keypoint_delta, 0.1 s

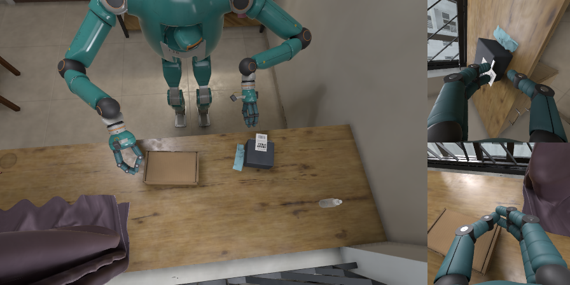R -258 807 172, 29 55 -78, -94 1 -34, 0, tips 0 -6 145, 12 3 146, -12 3 146. L 200 875 403, 11 60 -79, -23 79 57, 28, tips 0 23 145, 12 -22 147, -12 -22 146. Base. Camera 1354, 5 94 33, 100 -5 0

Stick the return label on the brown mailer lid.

R500500500504500502496500499t500501500i500500499m500500499 L532497510486500498474499496t500500500i500501500m500500500 B500500500
